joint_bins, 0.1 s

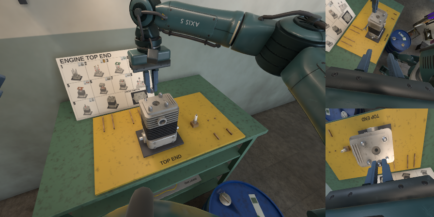R joints 104 12 -89 73 -77 98 -134, 502 -21 261, -1 0 -100, -28 96 0, 12. L joints 124 82 -75 129 -50 81 -1, 306 208 408, 33 -58 -74, -87 -50 -1, 40. Torso joints 376. Base. Head -7 41. Camera 113 -10 512, 75 -9 -66, -12 -99 0

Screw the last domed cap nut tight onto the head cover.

126 126 128 126 126 126 114 17 128 128 128 128 128 128 128 92 128 128 128 128 128 128
